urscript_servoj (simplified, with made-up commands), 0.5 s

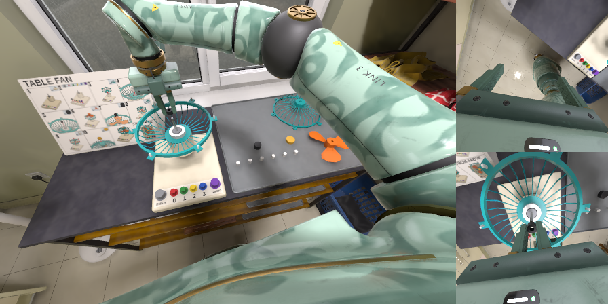R joints 107 -1 -93 59 -118 111 27, 549 30 258, 1 0 -100, -4 -100 0, 18. L joints 31 126 -8 121 162 -106 70, 305 417 386, 0 -1 -100, 28 -96 0, 110. Torso joints 311. Base. Head -18 55. Camera 145 -23 556, 55 -18 -82, -32 -95 0
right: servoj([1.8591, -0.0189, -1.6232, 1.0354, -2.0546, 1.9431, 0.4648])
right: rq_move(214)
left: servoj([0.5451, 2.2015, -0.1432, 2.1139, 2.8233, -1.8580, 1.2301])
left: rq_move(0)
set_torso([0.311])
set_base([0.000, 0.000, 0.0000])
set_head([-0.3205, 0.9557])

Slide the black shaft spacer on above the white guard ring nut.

right: servoj([1.8337, -0.0181, -1.6267, 1.0413, -2.0628, 1.9202, 0.4815])
right: rq_move(255)
set_base([0.000, 0.000, -0.0001])
